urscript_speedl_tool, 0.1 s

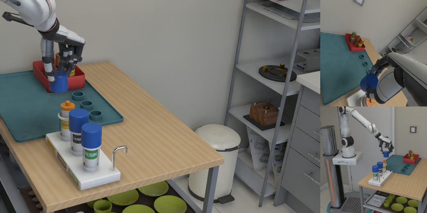R -268 678 1499, 1 100 1, 39 -1 92, 49, tips 21 30 176, 34 101 178, 9 101 177, -14 60 80, -31 60 72. Base. Camera 915, 4 46 89, 100 -8 0

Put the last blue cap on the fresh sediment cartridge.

speedl(in_tool([-0.057, -0.053, -0.011, 0.01, 0.01, -1.32]), a=5)
rq_move(191)
set_thumb([0.000, 0.000, 0.000])
set_index([0.000, 0.000, 0.000])
set_middle([0.000, 0.000, 0.000])
set_ring([0.000, 0.000, 0.000])
set_little([0.000, 0.000, 0.000])
set_base([0.000, 0.000, 0.00])
